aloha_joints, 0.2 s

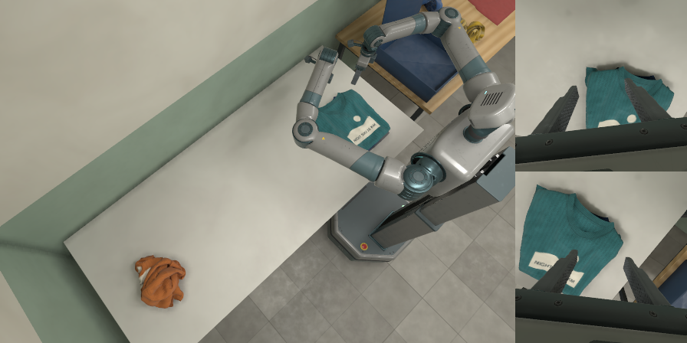R joints 91 33 -88 103 91 -93 46, 600 -143 1080, 0 0 -100, 40 -92 0, 85. L joints 84 22 -76 88 83 -101 88, 657 83 1081, 1 0 -100, 40 -92 0, 85. Torso joints 803. Base. Camera 172 893 2425, 26 -23 -94, -67 -75 -1
[1.464, 0.379, -1.334, 1.531, 1.452, -1.760, 1.534, 0.67, 1.586, 0.576, -1.528, 1.791, 1.591, -1.620, 0.802, 0.66, 0.803, 0.000, 0.000, 0.000]

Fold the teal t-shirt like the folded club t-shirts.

[1.420, 0.378, -1.335, 1.580, 1.420, -1.741, 1.787, 0.61, 1.549, 0.600, -1.538, 1.806, 1.550, -1.591, 0.582, 0.61, 0.803, 0.000, 0.000, 0.000]
